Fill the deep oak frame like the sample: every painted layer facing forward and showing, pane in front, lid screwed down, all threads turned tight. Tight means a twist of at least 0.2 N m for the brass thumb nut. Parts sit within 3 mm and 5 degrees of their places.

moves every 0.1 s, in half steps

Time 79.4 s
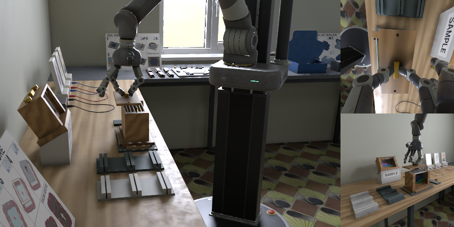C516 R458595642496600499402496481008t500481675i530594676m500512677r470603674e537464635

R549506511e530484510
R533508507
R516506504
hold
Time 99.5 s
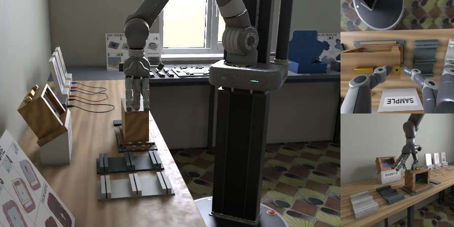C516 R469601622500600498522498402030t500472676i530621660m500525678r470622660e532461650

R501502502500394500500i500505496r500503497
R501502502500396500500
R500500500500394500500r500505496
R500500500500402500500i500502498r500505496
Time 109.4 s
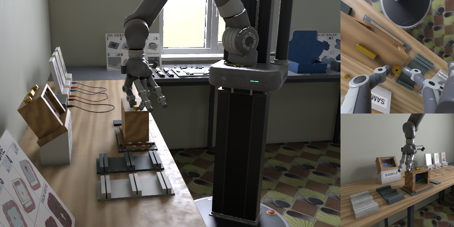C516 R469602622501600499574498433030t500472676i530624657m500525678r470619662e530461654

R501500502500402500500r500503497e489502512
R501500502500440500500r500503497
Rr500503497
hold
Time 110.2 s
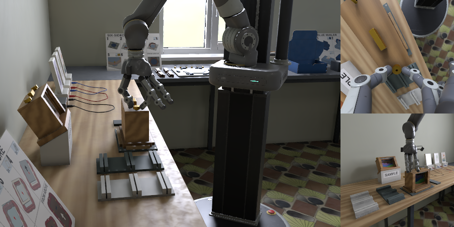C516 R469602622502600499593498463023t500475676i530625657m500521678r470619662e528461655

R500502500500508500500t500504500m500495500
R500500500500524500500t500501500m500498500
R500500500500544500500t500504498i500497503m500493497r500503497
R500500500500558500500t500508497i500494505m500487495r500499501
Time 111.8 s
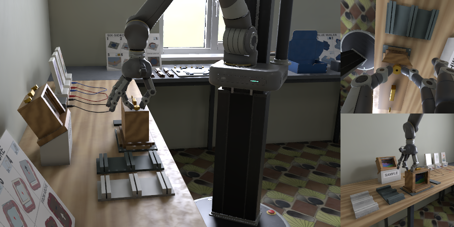C516 R469602622498600499402498482019t500477675i530596676m500519678r470599674e538463639

R499500502500598500500r500497501e520510461
R501500502500560500500
Rr500497501
hold
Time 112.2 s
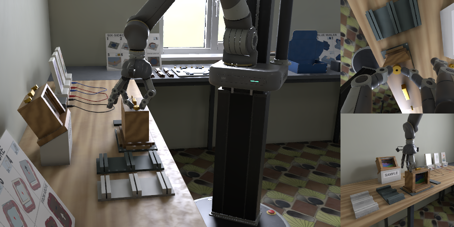C516 R469602622498600500402498519019t500477675i530595676m500519678r470596675e540464633

hold
R501498502t500504499m500493498
R499496502500492500500t500499500m500499500r500501500
R501496502500474500500t500498500m500501500
R500498500500454500500t500498500m500503500
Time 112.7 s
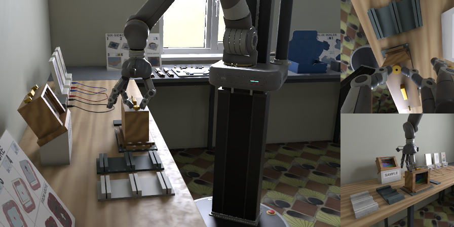C516 R469602622498600500400498510022t500475676i530595676m500520678r470597676e540464634

R499498498500440500500t500498500m500503500
R501498498500432500500t500498500
R502500499500416500500
R500500500500402500500i500507497m500502500r500506496
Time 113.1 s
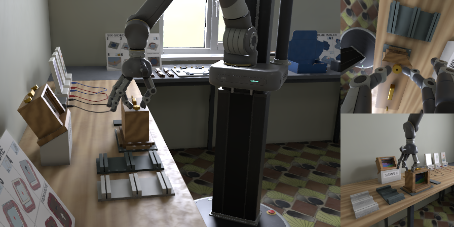C516 R469602622498600499410498457027t500473676i530595676m500523678r470597676e538462640

R500500500500396500500i500516492r500514492
R500500500500396500500i500520488m500502500r500517490
R502500499500396500500i500517488r500518488
R500498500500394500500i500510492r500514490
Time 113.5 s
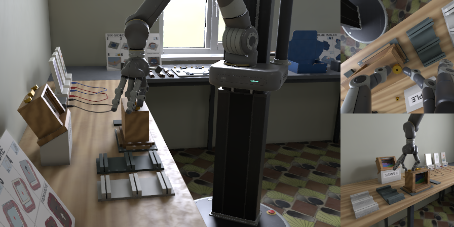C516 R469602622499600498459498409029t500473676i530612667m500525678r470612667e534461646

R500500500500394500500i500509493r500510492
R500500500500396500500i500506495
R500500500500396500500i500505496
R500500500500396500500i500506495
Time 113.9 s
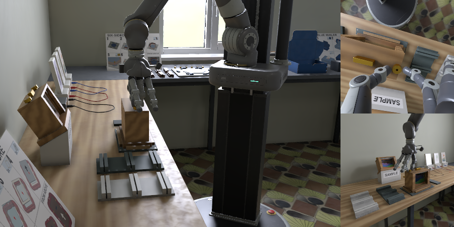C516 R469602622501600498549498413029t500473676i530620661m500525678r470624658e531461652

R501502502500396500500r500501499
R501502502500404500500
R500500500500440500500
hold
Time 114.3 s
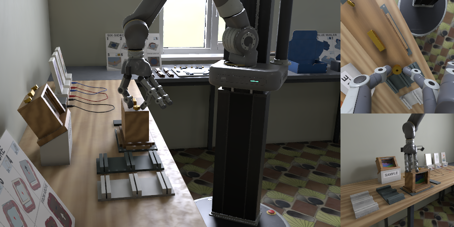C516 R469602622502600499592498461029t500473676i530623658m500525678r470624657e528462656

hold
hold
R500502500t500504500m500495500
hold
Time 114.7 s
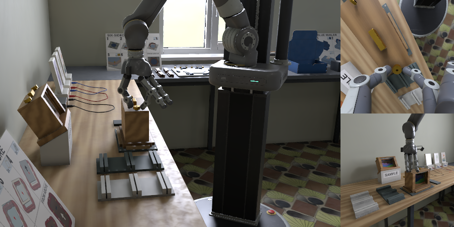C516 R469602622502600499592498462028t500473676i530623658m500524678r470624657e528462655

R502500499500502500500t500504500m500495500
R502500499500508500500t500499500m500499500
R500500500500526500500t500503499i500501499m500494498r500498501
R500500500500544500500t500507498i500497503m500489496r500493506
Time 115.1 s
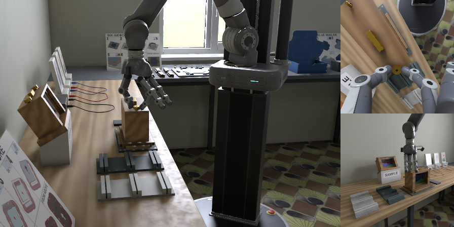C516 R469602622501600499590498457024t500474676i530623658m500522679r470624657e529462655

R499500498500556500500t500510496i500493506m500485494r500493506
R499500498500566500500t500509497i500490508r500492506
R500500500500584500500t500510497i500491507r500492506
R500498500500598500500t500509497i500492505r500492506
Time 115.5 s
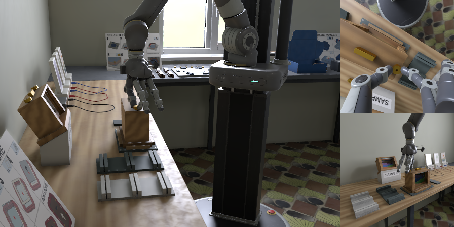C516 R469602622501600499552498415019t500477675i530614666m500519677r470614665e530461652

R500498500500604500500i500495504r500492505
R500500500500606500500i500494504r500492505
R500500500500606500500i500493504r500492505e518502470
R498498501500604500500i500496502r500492505
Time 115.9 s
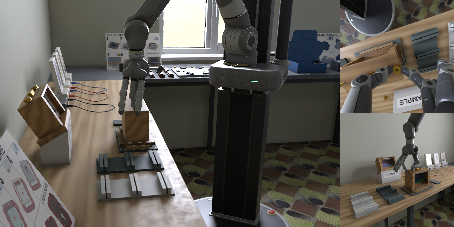C516 R469602621500600498474498404019t500477675i530606671m500519677r470605671e534462646

R498500501500604500500i500497501r500492504
R498500501500604500500i500496502r500495502
R500500500501606502500i500495503r500497501
R501500502501606502500i500494503r500497501
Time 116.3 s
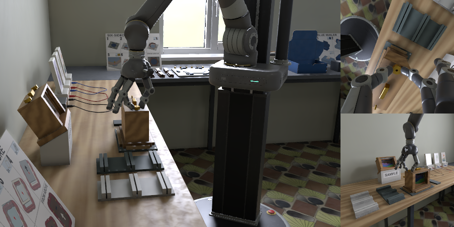C516 R469602622498600499412498453019t500477675i530601674m500519677r470597675e537463640

R501498502500604500500
R499500502500596500500
R500500500500560500500
R500498500500520500500i500498500m500487496
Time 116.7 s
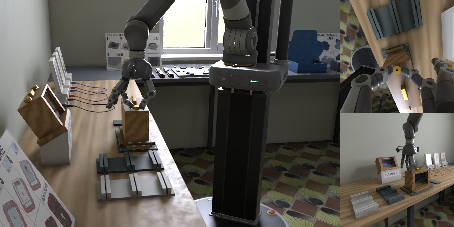C516 R469602622498600501402498517019t500477675i530597676m500519677r470595676e540464634

hold
hold
R500498500500496500500t500505499m500493498
R501498502500492500500t500500499i500501500m500500499
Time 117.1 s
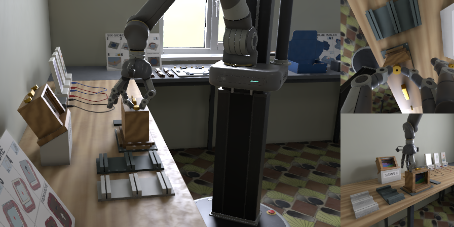C516 R469602622498600501402498518020t500476675i530594676m500519678r470595676e540464634

R501496502500474500500t500499500m500501500
R500496500500454500500t500497500m500503500
R500498500500442500500
R500500500500434500500
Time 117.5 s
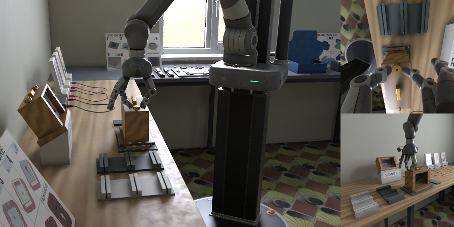C516 R469602622498600500401498487025t500474676i530596676m500522678r470595676e539463637

R500500500500416500500i500502499m500502500r500502499
R500500500500402500500i500514492m500502500r500515492
R500500500500396500500i500517491m500502500r500517491
R502500499500394500500t500499500i500516490r500516490
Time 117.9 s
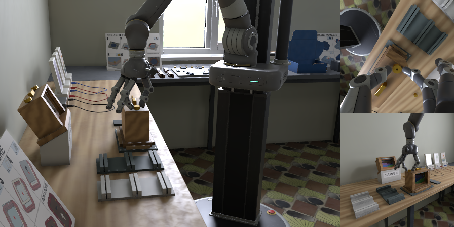C516 R469602622498600499427498432028t500473676i530603672m500524678r470603672e536462643

R502498499500394500500i500515490m500501500r500515489
R500498500500394500500i500512491r500513490
R500500500500394500500i500508493
R500502500500394500500i500503497
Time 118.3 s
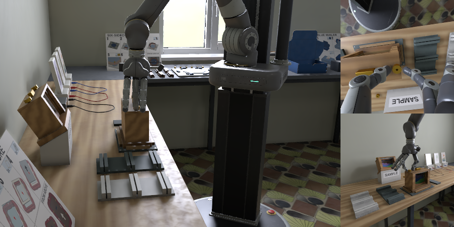C516 R469602622500600498511498401029t500472676i530622659m500525678r470623658e533461650

R500502500500394500500i500503497
R501500502500396500500i500503497r500501499
R501500502500396500500e487502514
R500500500500402500500i500503497
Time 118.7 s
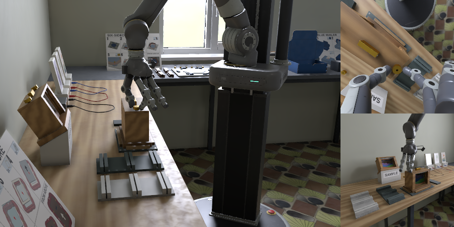C516 R469602622501600498580498440030t500472676i530620661m500525678r470624657e529461654

R500502500500440500500i500503497
R500500500500480500500i500503497
hold
Ri500506494
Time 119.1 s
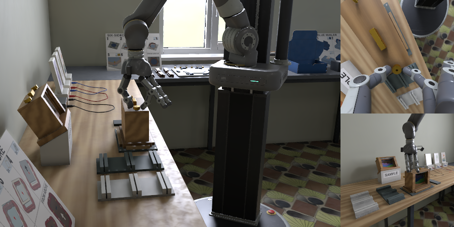C516 R469602622502600499593498465030t500472676i530618663m500525678r470624657e528461655

Rt500504500m500496500
R500502500m500495500
R500502500500502500500t500504500m500495500
R500500500500504500500t500504500m500495500
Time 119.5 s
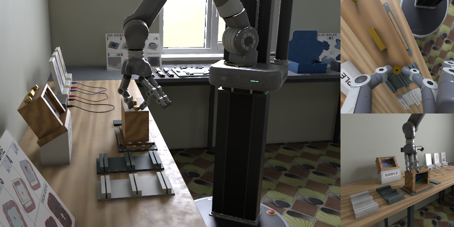C516 R469602622502600499593498464023t500475676i530619662m500522678r470624657e528462655

R500500500500508500500t500501500m500498499
R500500500500524500500t500504499i500504497m500492497r500496503
R500500500500544500500t500508497i500499501m500487495r500493506
R500500500500558500500t500509497i500495504m500486495r500492506
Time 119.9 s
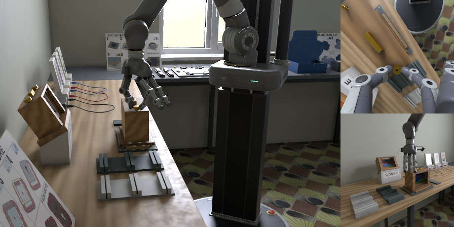C516 R469602622501600499587498451020t500476676i530620661m500520678r470622659e529462654

R500500500500566500500t500509497i500491507m500485495r500492506
R500500500500584500500t500509497i500492506r500492506
R500500500500598500500i500494504m500486495r500492505
R500500500500604500500i500495504r500492505
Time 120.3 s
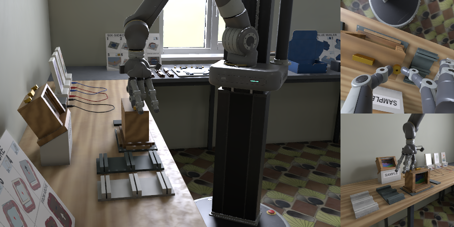C516 R469602622500600498536498407019t500477675i530611668m500519678r470611667e531461650

R500500500500606500500i500495503r500492505
R498500501500606500500i500495503r500492505
R498500501500606500500r500492504
R499500502500606500500i500496502r500492504
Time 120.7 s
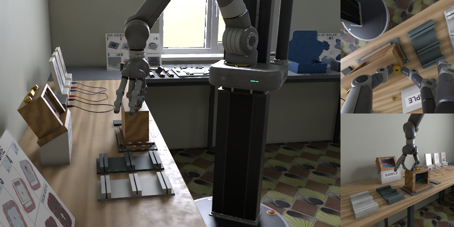C516 R469602622499600498466498406019t500477675i530606671m500519678r470603672e534462645

R501500502500606500500i500496502r500493503
R499500502500606500500
R499500502500606500500i500496502
R499500502500606500500e518510462
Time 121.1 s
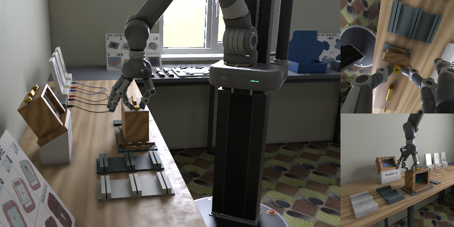C516 R469602622498600499408498462019t500477675i530602673m500519678r470595676e538463638

R499500502500598500500
R501500502500560500500i500497501
R499500502500520500500
Ri500497501
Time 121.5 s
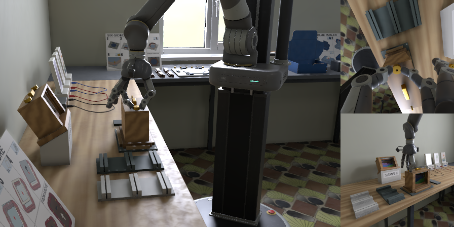C516 R469602622498600500402498519019t500477676i530597675m500519678r470595676e540464633

hold
Rt500507498m500490497
R501498502500496500500t500502499m500497499
R501498502500490500500t500499500i500501500m500501500
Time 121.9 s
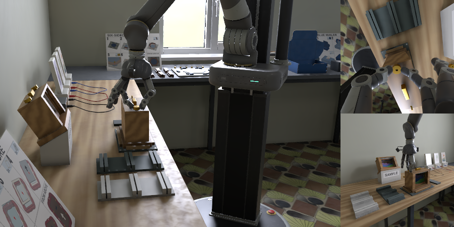C516 R469602622498600500402498517020t500476676i530596676m500520678r470595676e540464633

R501498502500474500500t500498500m500502500
R500498500500454500500t500497500m500503500
R500498500500442500500t500497500m500503500
R499498498500432500500i500502499m500503500r500502499
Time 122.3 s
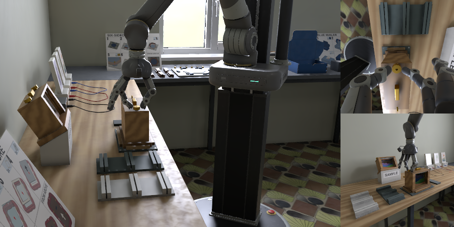C516 R469602622498600500402498481027t500473676i530597676m500523678r470595676e539463637

R501500498500416500500t500499500i500511494m500503500r500512494
R502500499500402500500i500516490r500520489
R500500500500396500500i500520487r500517490
R500498500500394500500i500516489r500514491
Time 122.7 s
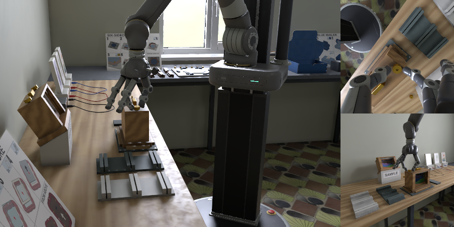C516 R469602622499600499442498419029t500472676i530616664m500525678r470613666e536462643

R500500500500394500500i500511491r500511492
R500500500500394500500i500505495r500509493
R500500500500396500500i500504497
R500500500500396500500
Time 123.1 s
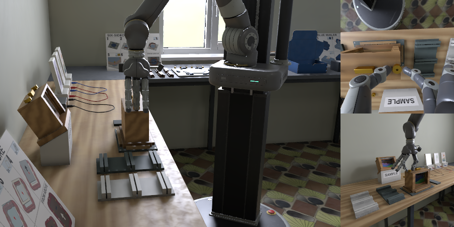C516 R469602622500600498520498402029t500472676i530622660m500525678r470624658e532461649

R502500499500396500500
R502500501500394500500i500502498r500501499
R501502502500394500500
R500502500500402500500
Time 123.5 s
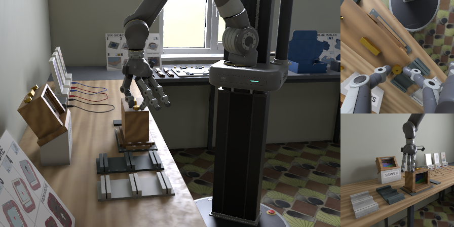C516 R469602622501600499585498447030t500472676i530625657m500525678r470624657e529461654

R500500500499440498500
R500500500
R500500500500500500500
hold
Rt500504500m500495500
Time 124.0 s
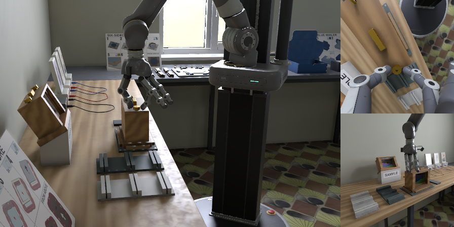C516 R469602622502600499593498463030t500472676i530625657m500525678r470625657e528462656

Rt500505500
R500502500t500505500m500495500
R500502500500504500500t500499500m500495500
R500500500500508500500t500503499i500499501m500494498r500499501
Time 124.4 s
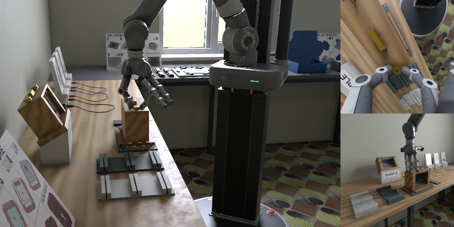C516 R469602622502600499592498461023t500475676i530625657m500521679r470625657e528462656

R500500500500524500500t500507498i500493506m500489496r500494505
R500500500500544500500m500490496r500493506
R500500500500558500500t500506498i500492506m500492497r500492506
R500500500500568500500t500506498i500492506m500491497r500492506
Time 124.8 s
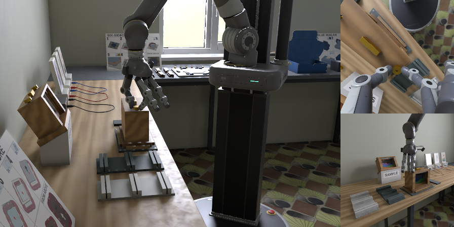C516 R469602622502600499576498436021t500476676i530618663m500520678r470618663e529462654

R499500498500582500500t500507498i500492506m500489496r500492506e514498475
R498500499500596500500t500508497i500492505m500487495r500492505
R498500501500604500500t500509497i500492505m500486495r500492505
R498500501500606500500i500492505r500492505
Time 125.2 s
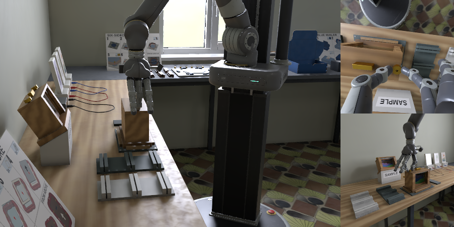C516 R469602622501600498525498403020t500476676i530609669m500520678r470609669e532461649

R498500501500606500500i500492505r500492505
R498500501500606500500i500492505r500492505
R499500502500606500500
R497500503500606500500
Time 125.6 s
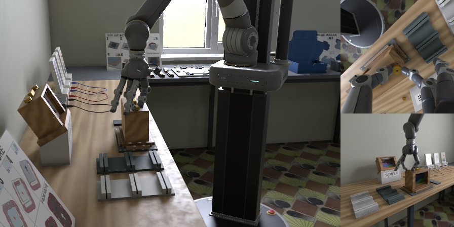C516 R469602622499600498446498416020t500476676i530600675m500520678r470600674e535462643

R497500503500604500500
R499500502502604499500i500500499r500500499
R499500502502606499500
R499500504500598500500i500499500r500499500
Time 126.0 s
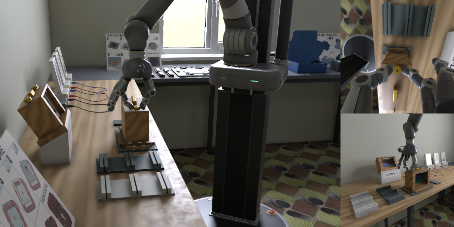C516 R469602622498600500402498481020t500476676i530597675m500520678r470597675e539463636

R499500504500560500500i500497501r500497501
R499500504500520500500
hold
hold
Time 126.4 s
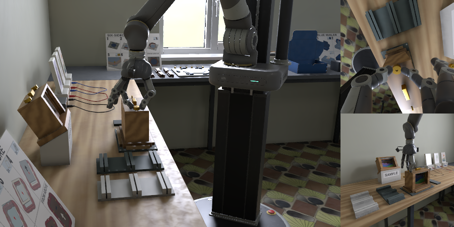C516 R469602622498600500402498519020t500476676i530595676m500520678r470595676e540464634

R499498504502496499500t500505499m500493498
R499498504502490499500t500501500i500501500m500499500r500501500
R501498504500472500500t500499500m500502500
R501498502500454500500t500497500m500503500
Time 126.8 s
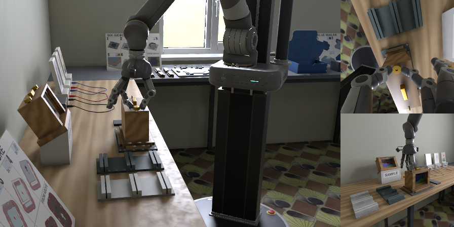C516 R469602622498600500400498509022t500475676i530596676m500521679r470596676e539464635

R501498502500442500500t500496499m500503499
R499498498500432500500i500499500r500499500
R501500498500416500500t500499500i500514492m500503500r500514492
R502500499500400500500i500519489r500519489
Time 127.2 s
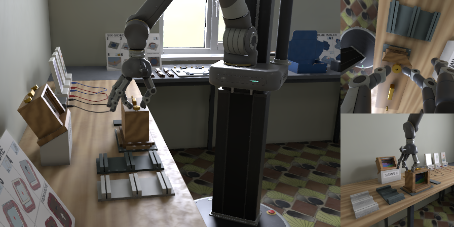C516 R469602622498600499410498457029t500472676i530598675m500524678r470598675e537462640

R502500499500394500500i500520488r500520488
R500500500500396500500i500516489r500514490
R500500500500396500500i500511492r500510492
R500498500500394500500r500507494e489498520
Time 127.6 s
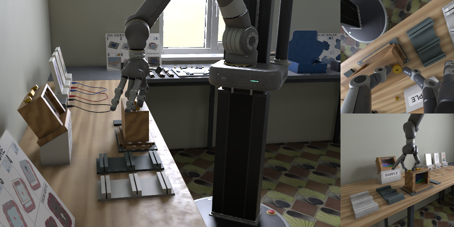C516 R469602622499600498469498405030t500472676i530622660m500525678r470620661e534461646

R500500500500394500500i500503497
R500502500500394500500
R501502502500394500500i500503497r500501499
R501500502500396500500i500504496r500501499
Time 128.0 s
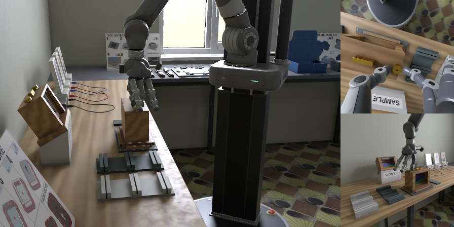C516 R469602622500600498540498409030t500472676i530622660m500525678r470624658e531461651

R500500500500396500500
R500500500500402500500
R501500502500440500500
hold
